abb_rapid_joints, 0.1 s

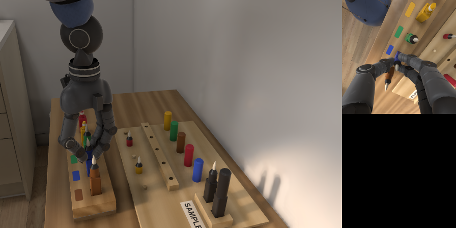R joints 115 30 -111 124 -71 13 142, 612 -80 112, 0 0 -100, 76 65 0, 5, tips 0 -22 179, 15 7 176, -15 4 176. Torso joints 592. Camera 718 -651 517, 11 87 -47, 99 -9 6
MoveAbsJ [114.8,29.7,-111.5,123.8,-71.0,13.0,141.9], vmax, fine, tool0;
g_MoveTo 4.7;
Set_thumb [0.0,-21.7,179.1];
Set_index [15.2,6.6,176.1];
Set_middle [-15.2,4.3,175.6];
Set_torso [591.9];

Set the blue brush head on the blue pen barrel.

MoveAbsJ [114.6,29.9,-111.1,123.8,-71.2,13.1,154.8], vmax, fine, tool0;
g_MoveTo 0.0;
Set_thumb [0.0,-15.1,177.3];
Set_index [15.2,-3.3,171.6];
Set_middle [-15.2,0.7,173.5];
Set_torso [590.9];
